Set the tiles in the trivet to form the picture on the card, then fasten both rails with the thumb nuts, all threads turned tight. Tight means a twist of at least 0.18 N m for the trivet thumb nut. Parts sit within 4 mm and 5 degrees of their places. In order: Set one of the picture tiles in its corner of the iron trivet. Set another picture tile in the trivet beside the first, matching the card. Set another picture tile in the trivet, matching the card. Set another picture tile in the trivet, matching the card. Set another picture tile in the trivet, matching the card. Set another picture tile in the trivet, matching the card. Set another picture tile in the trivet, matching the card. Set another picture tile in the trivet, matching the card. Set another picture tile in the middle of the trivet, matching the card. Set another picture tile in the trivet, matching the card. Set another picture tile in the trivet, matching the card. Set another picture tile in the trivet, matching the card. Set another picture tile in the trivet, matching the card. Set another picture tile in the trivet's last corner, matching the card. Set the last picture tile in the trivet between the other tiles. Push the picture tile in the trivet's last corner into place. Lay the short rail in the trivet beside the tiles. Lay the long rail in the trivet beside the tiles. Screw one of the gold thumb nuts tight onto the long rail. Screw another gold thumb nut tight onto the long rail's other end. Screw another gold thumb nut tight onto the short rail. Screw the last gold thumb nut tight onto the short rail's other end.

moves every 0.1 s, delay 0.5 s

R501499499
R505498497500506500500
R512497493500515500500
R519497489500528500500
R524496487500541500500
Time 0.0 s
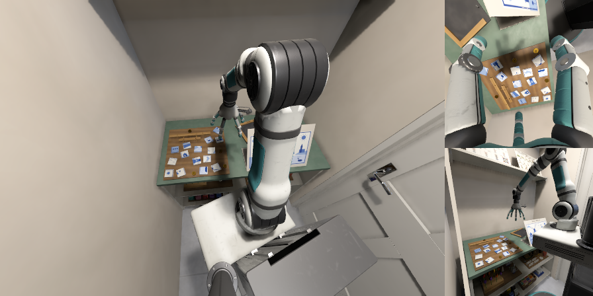C555 R510647393500600500409500458158t500410647i585472647m553573647r447573647l415472647e527530308 E475555

R526495486500550500500
R525496486500554500500
R524496486500555500500
R524496487500555500500
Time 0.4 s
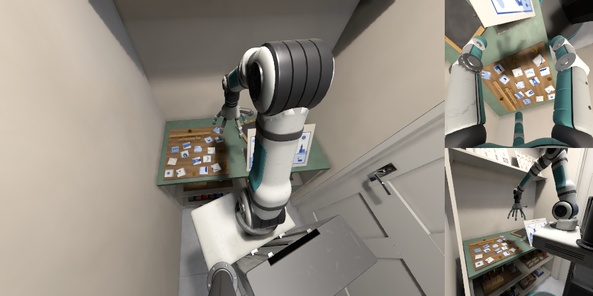C555 R514646390500600500402500480158t500410647i585472647m553573647r447573647l415472647e528529305 E475555

R524496487500554500500
R525496486500554500500
R525495486499552500500
R525495486499547500500
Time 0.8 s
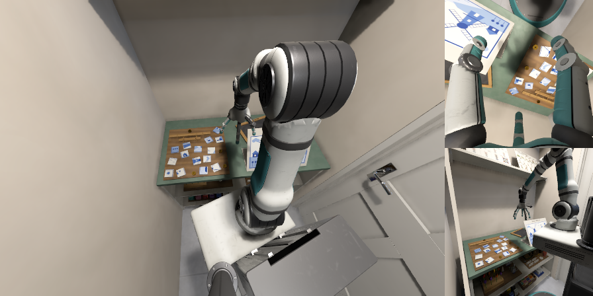C555 R525645385500600500417500556158t500410647i585472647m553573647r447573647l415472647e531527299 E475555

R521497489500536499500
R515498492500523499500
R509498495500512500500
R504499498500505500500
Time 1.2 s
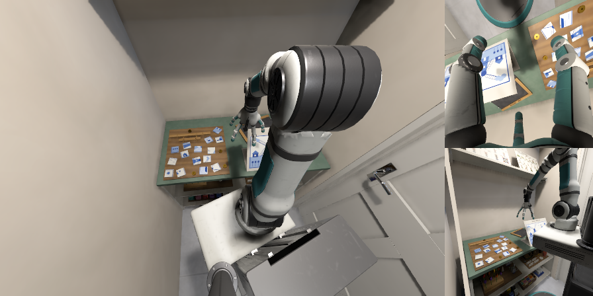C555 R536643379499600500483500599158t500410647i585472647m553573647r447573647l414472647e533526293 E475555

hold
hold
R500499500
Ri502499499l498499499
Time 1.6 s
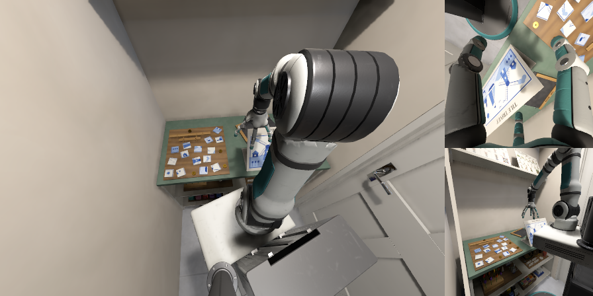C555 R542642375500600500523500597158t500410647i585472647m553573647r447573647l414472647e533526289 E475555

Ri510497495l490497495
Ri519494489l481494489
Ri518494489l482494489
Ri516495489l484495489
Ri512496491l488496491
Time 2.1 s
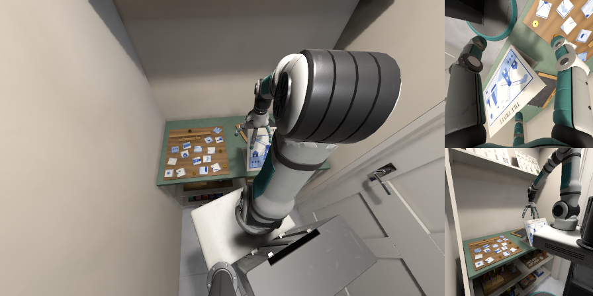C555 R542642375500600500524500597158t500410647i586472647m553573647r447573647l414472647e533526289 E475555

Ri507498494
Ri504499496
hold
R499500499
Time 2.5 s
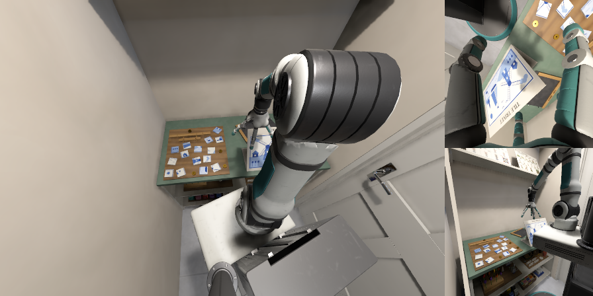C555 R542642375500600500524500597158t500410647i605466636m553573647r447573647l395466636e533526289 E475555

R497500499500499500500 B500499498
R495499498 B501497495
R492499497500498500500 B502496492
R490500496 B502495490
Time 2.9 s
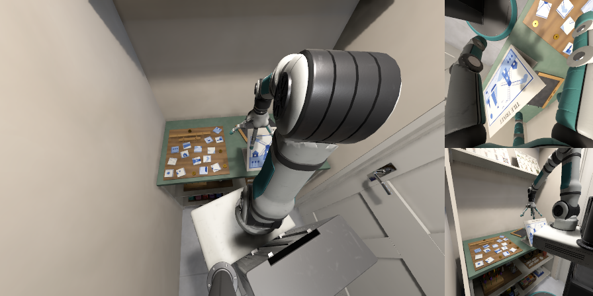C555 R542642375500600500524500597158t500410647i612464629m553573647r447573647l387463629e533526289 E475555

R487500495500498500500 B502494488
R485500494500497501500 B503493485
R483499493500496501500 B503492483
R481499492500496500500 B503491482
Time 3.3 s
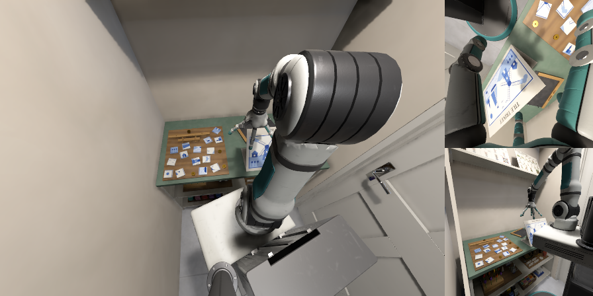C555 R540642375500600500522500598158t500410647i613464629m553573647r447573647l387463629e533526288 E475555

R479500491500496500500 B504491481
R478500491500496501500 B504490479
R477499490499496501500 B504489478
R478499488499496500500 B504489477
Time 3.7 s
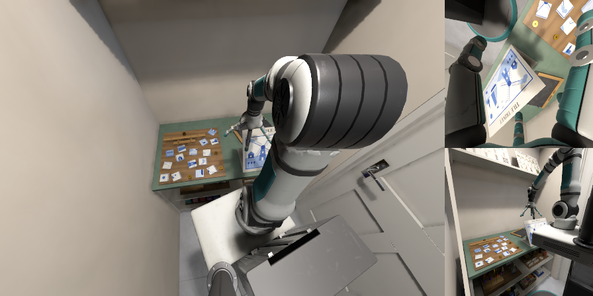C555 R533642372500600500518500598158t500410647i613464629m553573647r447573647l387463629e532525286 E475555

R477500488500495500500 B504489477
R476500488500495501500 B504488477
R477500487500495501500 B504488477
R478499487500496501500 B504489477
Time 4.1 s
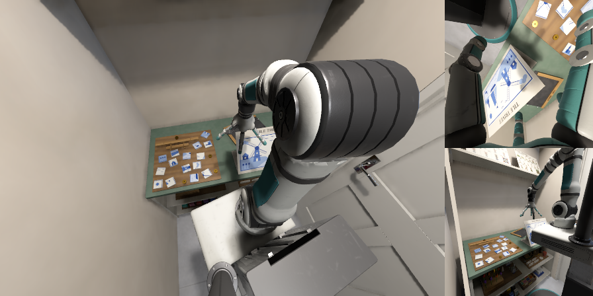C555 R523642368500600500512500599158t500410647i613464629m553573647r447573647l387463629e532525282 E475555

R479499487500496500500 B504490478
R480500487500496500500 B504490479
R481500488499496501500 B504490480
R483499489499496501500 B504491481
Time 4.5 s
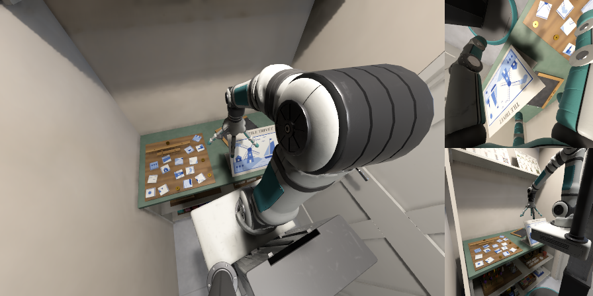C555 R513642363500600500504500600158t500410647i613464629m553573647r447573647l387463629e533525279 E475555

R485499490500496501500 B503492483
R486499490500497500500 B503492485
R488500491500498500500 B503493487
R491500493500498501500 B502495489
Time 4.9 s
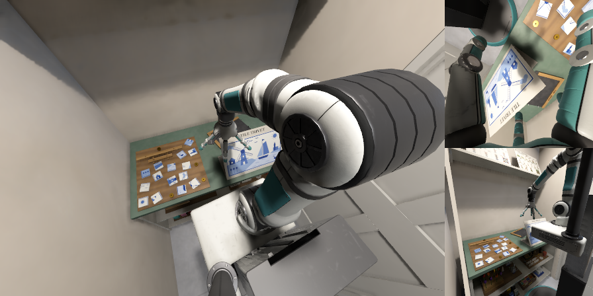C555 R504642357500600500498500600158t500410647i613464629m553573647r447573647l387463629e534525277 E475555

R493500494500498501500 B501496491
R495499495 B501497494
R498499498 B501498496
hold
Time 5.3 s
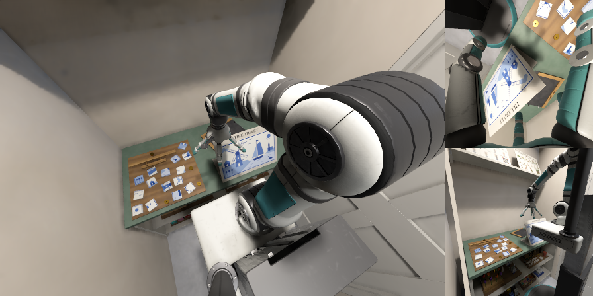C555 R497642353501600500493500600158t500410647i613464629m553573647r447573647l387463629e535525275 E475555

R500500500
hold
hold
hold
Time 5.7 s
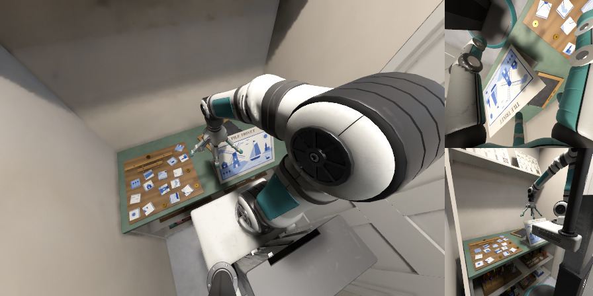C555 R494642351500600501492499600158t500410647i613464629m553573647r447573647l387463629e535526275 E475555

E504500
E522501
E547502
E565503
E562503
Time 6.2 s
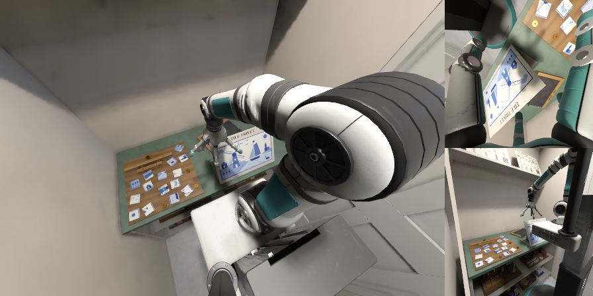C555 R494642351500600500492500600158t500410647i613464629m553573647r447573647l387463629e535525275 E475555

E541502
hold
hold
hold
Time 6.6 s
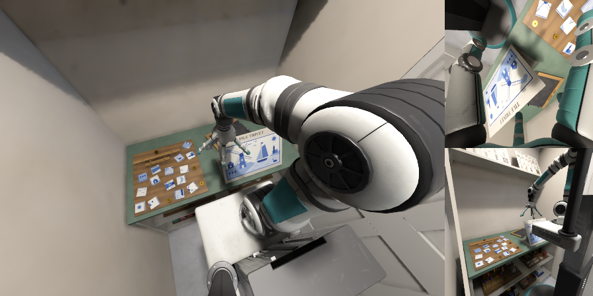C555 R513642351500600500507500600158t500410647i613464629m553573647r447573647l387463629e541525269 E484556

hold
hold
hold
R494500498t500503500m499498500r501498500
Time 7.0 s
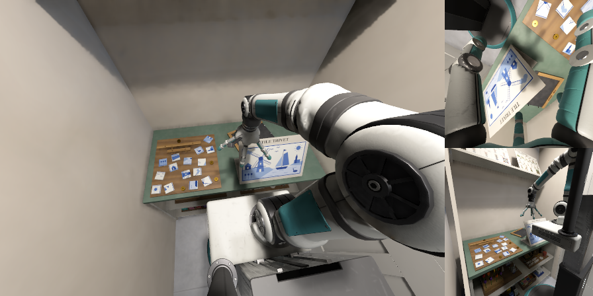C556 R529642349500600500521500598158t500410647i613464629m553573647r447573647l387463629e546525264 E492556

R486501496t500506500m497495500r503495500
R476502493500498500500t500509500m495493500r505493500
R465503490500497500500t500510500m494492500r506492500
R453505487500495500500t500509500m494492500r506492500
R445505485500493501500t500507500m498497500r502497500
R442505485500491501500m498497500r502497500
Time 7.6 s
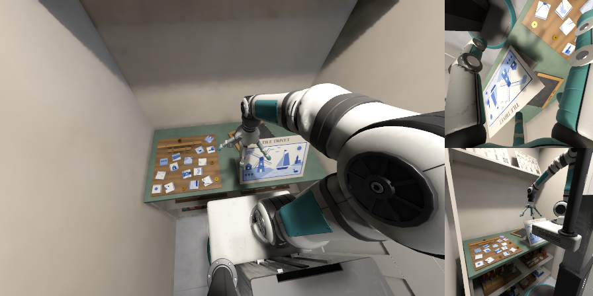C556 R526642348500600500521500598158t500413647i613464629m551570647r449570647l387463629e546525264 E492556

R441506484499491501500t500497500i500500501m498498500r502498500
R441506484499491501500t500509502i498500502m491488501r509488501l502501502
R441505484500491501500t500498500i500500501m499499500r501499500l500500499
R442505484500491502500t500501500m500501500r500501500l500500499
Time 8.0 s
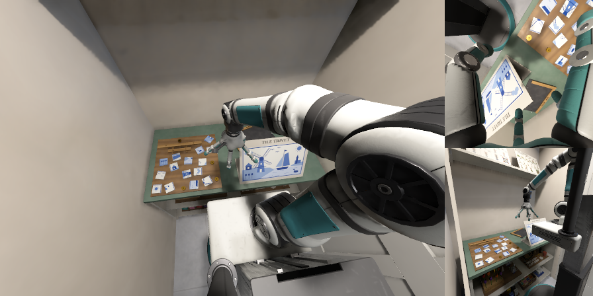C556 R507644343501600501514499599136t500425647i613464629m545561647r455561647l387463629e546525267 E492556

R446505485499493502500t500497498m503504499r497504499
R457504489499495501500
R469502492500496501500l500500501
R481501495
